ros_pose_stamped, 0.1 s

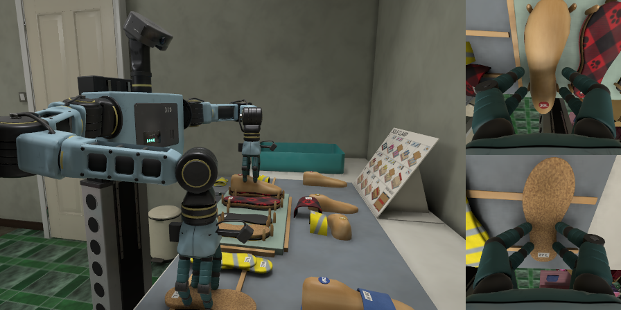R 503 -328 42, 0 0 -100, 33 -94 0, 33, tips 18 -24 131, 19 25 131, -19 23 131, -19 -24 131. L 337 238 105, 0 -1 -100, 31 -95 1, 55, tips 19 35 130, 19 -36 131, -19 -35 131, -19 35 131. Base. Camera 774 -707 366, -47 87 -17, 88 48 0
right_pose: {position: {x: 0.5033, y: -0.3281, z: 0.0420}, orientation: {x: 0.986, y: 0.168, z: 0.002, w: 0.001}}
right_gripper: {position: 0.0334}
right_thumb: {thumb_x: 0.0183, thumb_y: -0.0242, thumb_z: 0.1307}
right_index: {index_x: 0.0186, index_y: 0.0254, index_z: 0.1309}
right_middle: {middle_x: -0.0186, middle_y: 0.0231, middle_z: 0.1307}
right_ring: {ring_x: -0.0186, ring_y: -0.0237, ring_z: 0.1306}
left_pose: {position: {x: 0.3373, y: 0.2375, z: 0.1046}, orientation: {x: 0.988, y: 0.156, z: -0.002, w: 0.004}}
left_gripper: {position: 0.0549}
left_thumb: {thumb_x: 0.0186, thumb_y: 0.0351, thumb_z: 0.1305}
left_index: {index_x: 0.0186, index_y: -0.0360, index_z: 0.1311}
left_middle: {middle_x: -0.0186, middle_y: -0.0349, middle_z: 0.1312}
left_ring: {ring_x: -0.0186, ring_y: 0.0349, ring_z: 0.1310}
base: {forward: 0.0000, left: 0.0000, turn_left: 0.000}

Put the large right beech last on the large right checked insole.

right_pose: {position: {x: 0.5016, y: -0.3234, z: 0.0567}, orientation: {x: 0.986, y: 0.168, z: 0.002, w: 0.001}}
right_gripper: {position: 0.0187}
right_thumb: {thumb_x: 0.0184, thumb_y: -0.0043, thumb_z: 0.1229}
right_index: {index_x: 0.0186, index_y: -0.0065, index_z: 0.1169}
right_middle: {middle_x: -0.0186, middle_y: -0.0079, middle_z: 0.1167}
right_ring: {ring_x: -0.0186, ring_y: 0.0071, ring_z: 0.1167}
left_pose: {position: {x: 0.3496, y: 0.2599, z: 0.1521}, orientation: {x: 0.988, y: 0.154, z: -0.005, w: 0.001}}
left_gripper: {position: 0.0574}
left_thumb: {thumb_x: 0.0186, thumb_y: 0.0380, thumb_z: 0.1305}
left_index: {index_x: 0.0186, index_y: -0.0384, index_z: 0.1311}
left_middle: {middle_x: -0.0186, middle_y: -0.0384, middle_z: 0.1312}
left_ring: {ring_x: -0.0186, ring_y: 0.0384, ring_z: 0.1310}
base: {forward: 0.0000, left: -0.0002, turn_left: -0.001}
